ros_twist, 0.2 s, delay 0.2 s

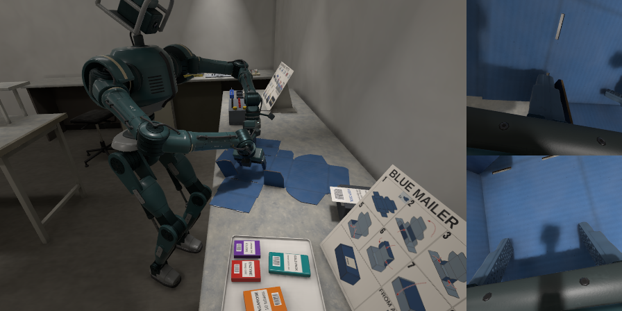R 503 1 18, -2 59 -81, 100 4 0, 90. L 460 137 38, 10 -22 -97, 4 -97 22, 0. Base. Camera 794 -856 551, -36 81 -47, 92 39 -4

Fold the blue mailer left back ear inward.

right_twist: {linear: {x: 0.000, y: 0.000, z: 0.000}, angular: {x: 0.00, y: 0.00, z: 0.00}}
right_gripper: {position: 0.090}
left_twist: {linear: {x: 0.183, y: 0.116, z: 0.019}, angular: {x: 0.28, y: -0.12, z: 0.00}}
left_gripper: {position: 0.000}
cmd_vel: {linear: {x: 0.000, y: 0.000}, angular: {z: 0.00}}
